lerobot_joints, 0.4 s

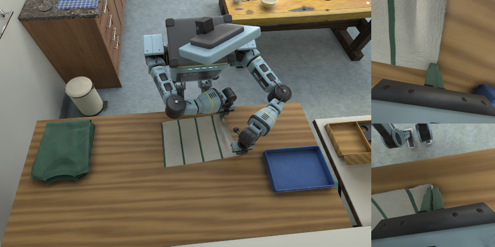R joints 113 -10 -99 98 83 -84 105, 319 130 13, 0 -2 -100, -6 100 -2, 4. L joints 107 31 -85 84 80 -87 55, 574 174 14, 0 -1 -100, -5 100 -1, 0. Torso joints 374. Base. Camera 998 -187 1172, -49 6 -87, 11 99 1
{"right_j1.pos": 112.6, "right_j2.pos": -10.1, "right_j3.pos": -99.1, "right_j4.pos": 97.7, "right_j5.pos": 82.7, "right_j6.pos": -84.1, "right_j7.pos": 105.4, "right_grip.pos": 3, "left_j1.pos": 106.5, "left_j2.pos": 31.3, "left_j3.pos": -84.6, "left_j4.pos": 83.7, "left_j5.pos": 79.6, "left_j6.pos": -87.2, "left_j7.pos": 54.8, "left_grip.pos": 0, "t1.pos": 374.1, "forward.pos": 0.0, "left.pos": 0.0, "turn_left.pos": 0.0}

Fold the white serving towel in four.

{"right_j1.pos": 112.4, "right_j2.pos": -10.1, "right_j3.pos": -99.4, "right_j4.pos": 97.6, "right_j5.pos": 82.6, "right_j6.pos": -84.0, "right_j7.pos": 105.4, "right_grip.pos": 5, "left_j1.pos": 107.4, "left_j2.pos": 31.0, "left_j3.pos": -84.1, "left_j4.pos": 83.9, "left_j5.pos": 80.2, "left_j6.pos": -88.6, "left_j7.pos": 55.2, "left_grip.pos": 20, "t1.pos": 373.9, "forward.pos": 0.0, "left.pos": 0.0, "turn_left.pos": 0.0}
